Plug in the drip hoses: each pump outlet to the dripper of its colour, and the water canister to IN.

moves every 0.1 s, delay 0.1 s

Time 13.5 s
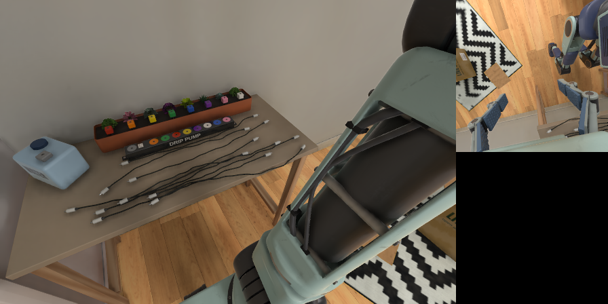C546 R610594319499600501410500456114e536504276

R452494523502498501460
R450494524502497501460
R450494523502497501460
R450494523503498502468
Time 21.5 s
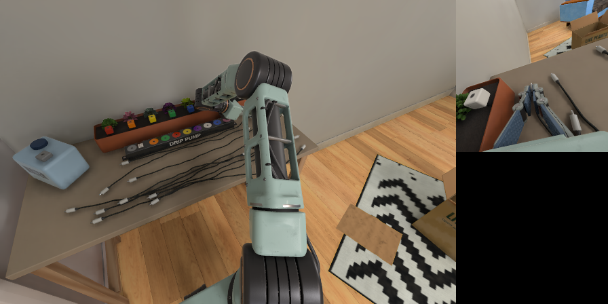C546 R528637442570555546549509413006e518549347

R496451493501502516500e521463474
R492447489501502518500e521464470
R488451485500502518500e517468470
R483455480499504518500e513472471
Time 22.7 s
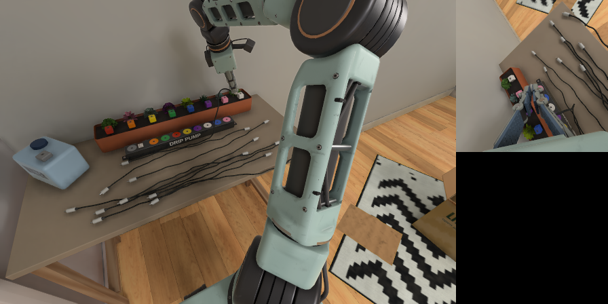C546 R503591415521591537511535407006e532515313

R470504470497511516500e504493485
R471507471497511515500
R471509472497511515500
R472511474498512515500
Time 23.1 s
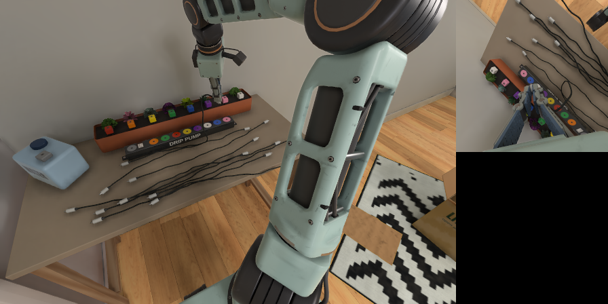C546 R490592401504595531488532406006e533511305

R473513475498512515500
R474514476498512514500
R475517479499513514500
R474520482499513514500
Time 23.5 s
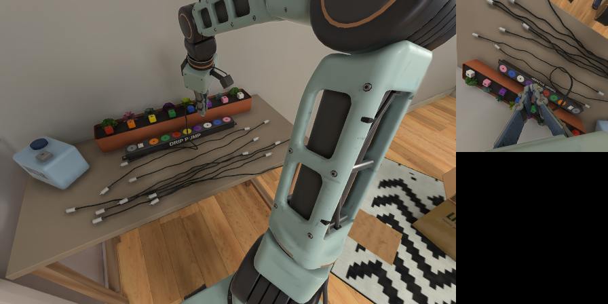C546 R478597390489595530464524410006e531507297

R474522485499513514500
R476524490500513513500
R477526495500514513500
R478526504500513513500
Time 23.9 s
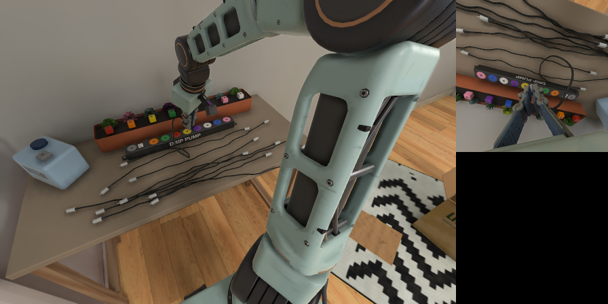C546 R466607384476591533442514420006e528506294

R479526512501513513500
R479522521501512512500
R480517528501509509500
R482512531501505505500
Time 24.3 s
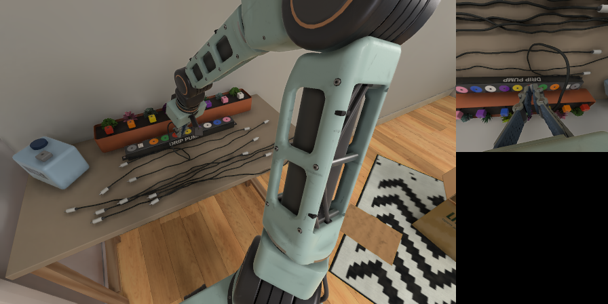C546 R457618388467586539426502433006e525509303

R485506527
R492501516
R498500506
R500499501
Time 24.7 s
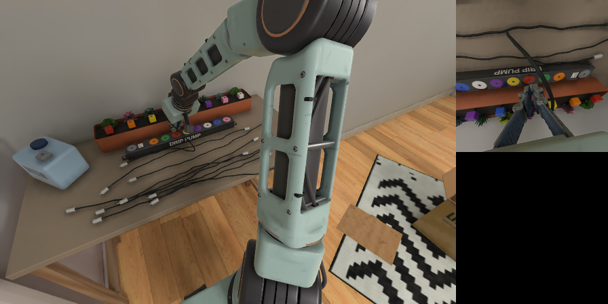C546 R451622399466584541423499437006e522514313

hold
hold
hold
hold
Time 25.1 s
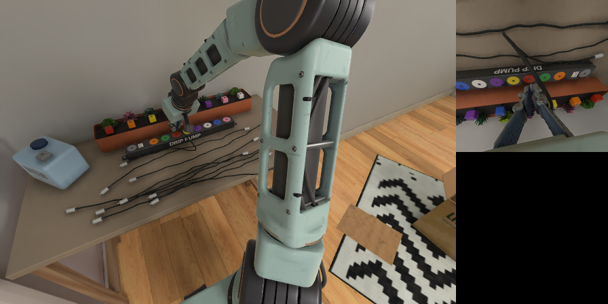C546 R451621399466584542423500437006e521514313

hold
hold
hold
hold
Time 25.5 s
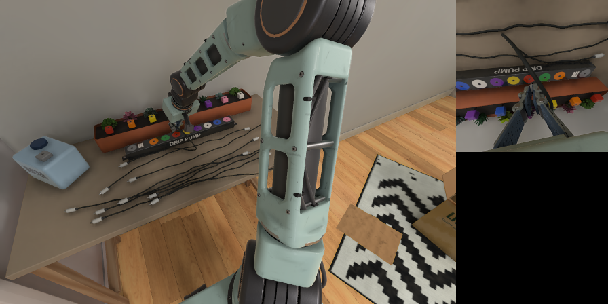C546 R451621399466584542423500437006e522514313

hold
hold
hold
hold
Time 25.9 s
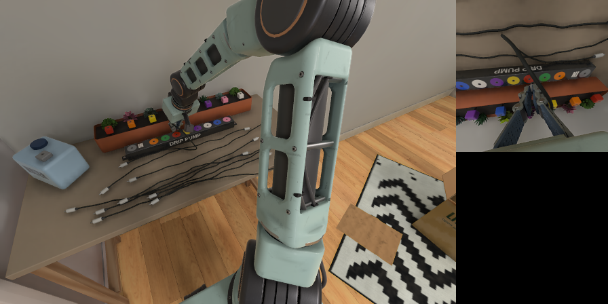C546 R451621399466584542423500437006e522514313

hold
hold
hold
hold
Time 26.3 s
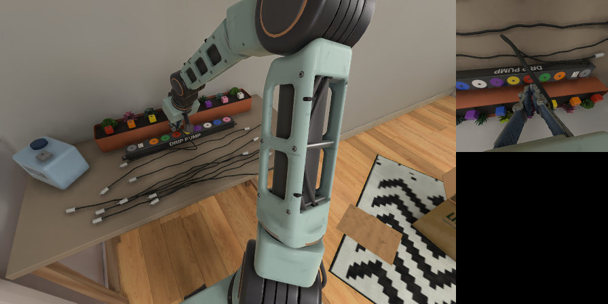C546 R451621399466584542423500437006e522514313

hold
hold
hold
hold
